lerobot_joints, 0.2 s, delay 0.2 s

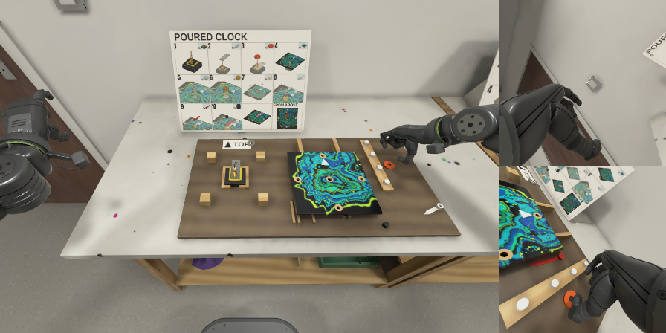R joints 102 75 -115 94 98 -40 -9, 538 -392 60, 0 1 -100, 92 40 0, 25, tips 13 13 91, 13 65 92, 5 37 62, -8 33 56, -18 33 50. L joints 115 95 -126 135 -15 -61 99, 505 406 215, 77 28 -57, -54 -20 -82, 46, tips 12 1 101, 12 -79 103, 5 -37 62, -8 -34 55, -18 -33 51. Torso joints 681. Base. Head 0 50. Camera 129 0 497, 64 0 -77, 0 -100 0
{"right_j1.pos": 102.4, "right_j2.pos": 75.4, "right_j3.pos": -114.8, "right_j4.pos": 93.9, "right_j5.pos": 98.1, "right_j6.pos": -40.2, "right_j7.pos": -8.9, "right_grip.pos": 31, "right_thumb_x.pos": 13.1, "right_thumb_y.pos": 13.0, "right_thumb_z.pos": 91.0, "right_index_x.pos": 13.1, "right_index_y.pos": 65.5, "right_index_z.pos": 91.7, "right_middle_x.pos": 5.3, "right_middle_y.pos": 36.6, "right_middle_z.pos": 62.3, "right_ring_x.pos": -8.4, "right_ring_y.pos": 33.4, "right_ring_z.pos": 55.6, "right_little_x.pos": -17.8, "right_little_y.pos": 32.6, "right_little_z.pos": 49.7, "left_j1.pos": 115.3, "left_j2.pos": 95.0, "left_j3.pos": -126.2, "left_j4.pos": 134.8, "left_j5.pos": -15.1, "left_j6.pos": -61.4, "left_j7.pos": 98.7, "left_grip.pos": 57, "left_thumb_x.pos": 12.5, "left_thumb_y.pos": 0.7, "left_thumb_z.pos": 101.5, "left_index_x.pos": 12.3, "left_index_y.pos": -79.0, "left_index_z.pos": 102.7, "left_middle_x.pos": 5.2, "left_middle_y.pos": -36.5, "left_middle_z.pos": 62.2, "left_ring_x.pos": -8.2, "left_ring_y.pos": -33.9, "left_ring_z.pos": 55.4, "left_little_x.pos": -18.2, "left_little_y.pos": -33.0, "left_little_z.pos": 50.6, "t1.pos": 681.5, "forward.pos": 0.0, "left.pos": 0.0, "turn_left.pos": 0.0, "pan.pos": 0.0, "tilt.pos": 50.0}

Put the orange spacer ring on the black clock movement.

{"right_j1.pos": 99.7, "right_j2.pos": 75.6, "right_j3.pos": -115.0, "right_j4.pos": 91.1, "right_j5.pos": 97.9, "right_j6.pos": -37.8, "right_j7.pos": -9.5, "right_grip.pos": 31, "right_thumb_x.pos": 13.0, "right_thumb_y.pos": 12.9, "right_thumb_z.pos": 91.0, "right_index_x.pos": 12.8, "right_index_y.pos": 65.5, "right_index_z.pos": 91.7, "right_middle_x.pos": 5.3, "right_middle_y.pos": 36.6, "right_middle_z.pos": 61.7, "right_ring_x.pos": -8.4, "right_ring_y.pos": 33.4, "right_ring_z.pos": 55.2, "right_little_x.pos": -17.7, "right_little_y.pos": 32.6, "right_little_z.pos": 49.8, "left_j1.pos": 115.3, "left_j2.pos": 95.0, "left_j3.pos": -126.3, "left_j4.pos": 134.8, "left_j5.pos": -15.1, "left_j6.pos": -61.5, "left_j7.pos": 98.7, "left_grip.pos": 57, "left_thumb_x.pos": 12.2, "left_thumb_y.pos": -0.1, "left_thumb_z.pos": 101.5, "left_index_x.pos": 12.2, "left_index_y.pos": -79.1, "left_index_z.pos": 102.7, "left_middle_x.pos": 5.2, "left_middle_y.pos": -36.4, "left_middle_z.pos": 62.8, "left_ring_x.pos": -8.3, "left_ring_y.pos": -33.7, "left_ring_z.pos": 55.7, "left_little_x.pos": -18.0, "left_little_y.pos": -32.7, "left_little_z.pos": 50.3, "t1.pos": 681.5, "forward.pos": 0.0, "left.pos": -0.1, "turn_left.pos": 0.0, "pan.pos": 0.0, "tilt.pos": 50.0}
